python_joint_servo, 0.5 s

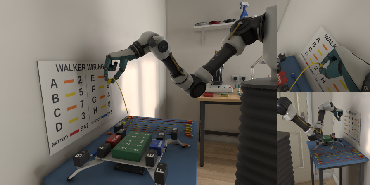R joints 32 27 102 5 -77 21, 593 -424 279, 36 -15 -92, 86 -33 39, 2, tips 15 35 125, 16 58 126, 7 45 64, -10 43 57, -22 42 52. Torso joints 368. Base. Camera 881 144 324, -59 -79 -16, -80 60 -4
arm.servo_j([0.559, 0.463, 1.788, 0.092, -1.337, 0.366])
arm.gripper.move(0.002)
arm.move_thumb(0.015, 0.035, 0.125)
arm.move_index(0.016, 0.058, 0.126)
arm.move_middle(0.007, 0.045, 0.064)
arm.move_ring(-0.010, 0.043, 0.057)
arm.move_little(-0.022, 0.042, 0.052)
torso.move(0.368)
base.move(0.000, 0.000, 0.000)

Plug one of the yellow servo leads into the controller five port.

arm.servo_j([0.621, 0.138, 1.684, -0.236, -1.367, 0.654])
arm.gripper.move(0.000)
arm.move_thumb(0.016, 0.044, 0.122)
arm.move_index(0.017, 0.051, 0.124)
arm.move_ring(-0.011, 0.042, 0.057)
arm.move_little(-0.022, 0.042, 0.051)
